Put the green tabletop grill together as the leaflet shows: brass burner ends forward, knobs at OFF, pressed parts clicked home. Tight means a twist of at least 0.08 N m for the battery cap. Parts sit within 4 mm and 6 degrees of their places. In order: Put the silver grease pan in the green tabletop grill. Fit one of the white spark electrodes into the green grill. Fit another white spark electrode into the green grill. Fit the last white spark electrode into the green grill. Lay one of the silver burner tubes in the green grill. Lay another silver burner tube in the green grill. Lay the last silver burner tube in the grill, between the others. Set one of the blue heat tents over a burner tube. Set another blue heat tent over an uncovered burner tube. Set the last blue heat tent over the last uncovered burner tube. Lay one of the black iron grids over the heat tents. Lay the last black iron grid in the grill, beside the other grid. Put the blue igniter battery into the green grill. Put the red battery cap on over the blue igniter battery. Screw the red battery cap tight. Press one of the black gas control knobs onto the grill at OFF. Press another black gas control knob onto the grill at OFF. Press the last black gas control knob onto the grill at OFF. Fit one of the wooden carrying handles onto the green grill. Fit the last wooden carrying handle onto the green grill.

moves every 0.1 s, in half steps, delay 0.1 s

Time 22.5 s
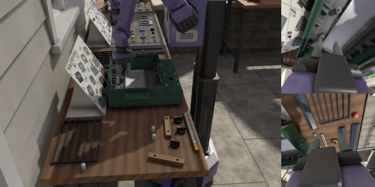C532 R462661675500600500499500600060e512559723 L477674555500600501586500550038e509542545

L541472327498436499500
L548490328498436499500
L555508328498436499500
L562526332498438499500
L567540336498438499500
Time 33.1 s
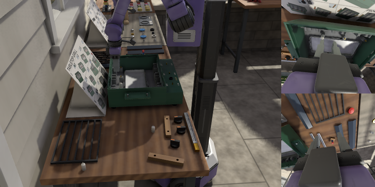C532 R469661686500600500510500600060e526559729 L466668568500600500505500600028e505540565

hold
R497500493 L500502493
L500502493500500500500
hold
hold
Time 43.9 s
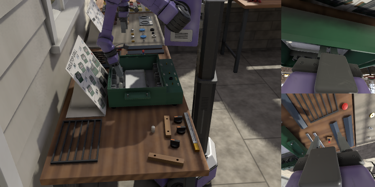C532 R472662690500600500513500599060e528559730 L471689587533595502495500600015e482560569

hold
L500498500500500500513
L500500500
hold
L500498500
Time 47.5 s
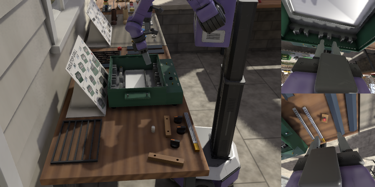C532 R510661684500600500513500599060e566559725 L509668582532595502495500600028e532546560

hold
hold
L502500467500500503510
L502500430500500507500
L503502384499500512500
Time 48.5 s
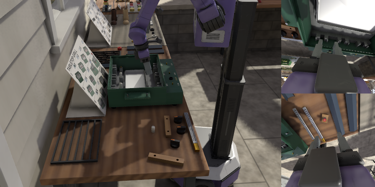C532 R509661684500600500513500599060e566559725 L509668553523597502494499600038e537542546

L508516328497500518500
L507526330495500516500
L506540331495500516500
L506554334495500516500
L504568340497500515500
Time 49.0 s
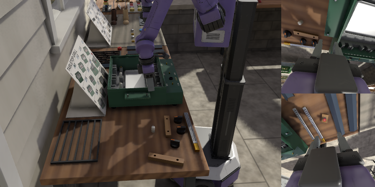C532 R509661684500600500513500599060e566559725 L510672518511599502494499600038e542543527

L506578349497500515500
L506572371496500512500
L507560399496500509500
L504536436
L502518467498500503500
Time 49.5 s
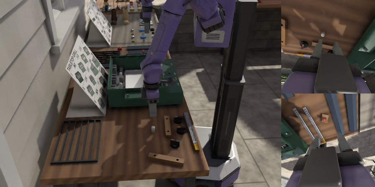C532 R509661684500600500513500599060e566559725 L511686490502600501494499600038e543556507

hold
hold
hold
hold
hold
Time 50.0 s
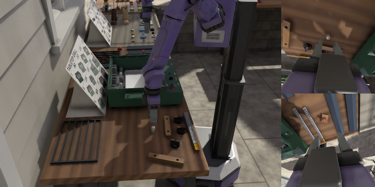C532 R509661684500600500513500599060e566559725 L511688486500600500494500600038e543558504

hold
L502530501
L502562501
L502588501
L500592500
L500570500499500502500
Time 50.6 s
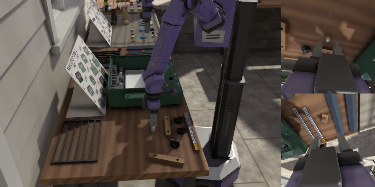C532 R509661685500600500513500599060e566559725 L511696486500600500494500600038e540564502

L500544500
hold
hold
hold
L501500498500500500462
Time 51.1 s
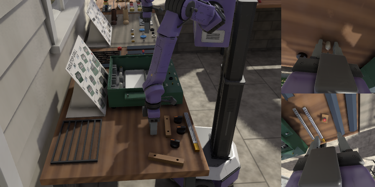C532 R509661685500600500513500599060e566559725 L511706486500600500494500600038e536572500

hold
hold
hold
hold
hold
L498468506500502500500
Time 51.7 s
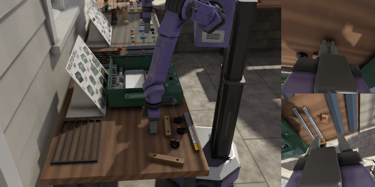C532 R509661684500600500513500599060e566559725 L511706486500600500494500600015e536572500

L494434515500506500500
L484402545500516500500
L475388578500526500500
L466386606501536498500e523406574
L461388620501542498500e527414576
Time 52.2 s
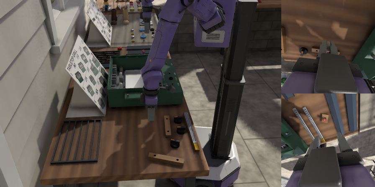C532 R509661684500600500513500599060e566559725 L508690494499600500504500600015e539560506

L458398630501546498500e525424575
L456408636500548500500e521436574
L453428646500552500500
L450446654500554500500
L448468660501556498500
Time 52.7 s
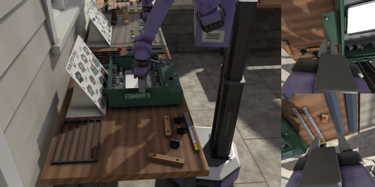C532 R509661684500600500513500599060e566559725 L499671521499600499536501593015e543545522

L446482663501556498500
L445494665503558500500
L444502667503558500500
L445504668503558500500
L445506668503558500500
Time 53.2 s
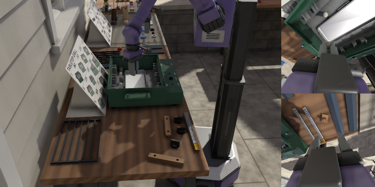C532 R509661684500600500513500599060e566559725 L488668553500600499570501572015e536544537

L444506669502558501500
L444506669502558501500
L446506671502558501500
L447506669503558500500
L448506667503556500500
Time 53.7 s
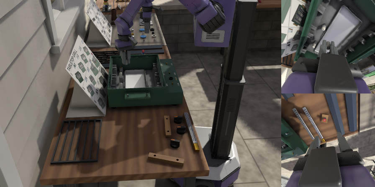C532 R509661685500600500513500599060e566559725 L476669590500600499594500534015e523554555

L448514660503554500500
L458542630502544501500
L469574594503532502500
L484592553
L492590524
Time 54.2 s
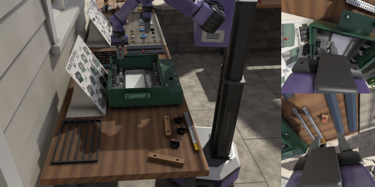C532 R509662685500600500513500599060e566559725 L469676613500600499600500507015e516567567

L499564509
hold
L500512503500500500500
hold
hold
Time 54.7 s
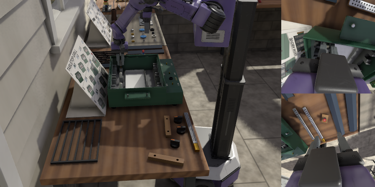C532 R509661685500600500513500599060e566559725 L468686616500600500600500506015e513576571

hold
hold
L501504498
L501506498
L501514498
L500516500
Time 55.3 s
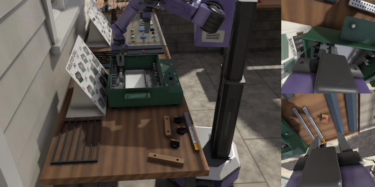C532 R509661685500600500513500599060e566559725 L468687615500600500600500506015e513576571

L500514500
hold
hold
hold
L500512500
L500524500
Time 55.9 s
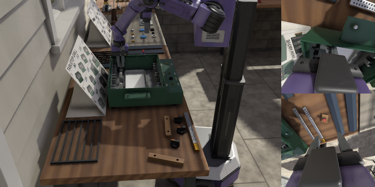C532 R509661685500600500513500599060e566559725 L468689615500600500600500506015e512578572

L500528500
L501524498
L501510498
L501498498
L501496498
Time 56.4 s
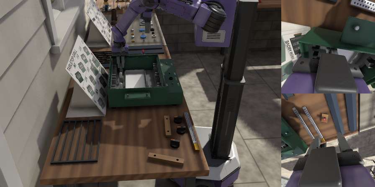C532 R510661684500600500513500599060e566559725 L468691615499600500600501506015e512579572

hold
hold
hold
hold
L500496500500500500510
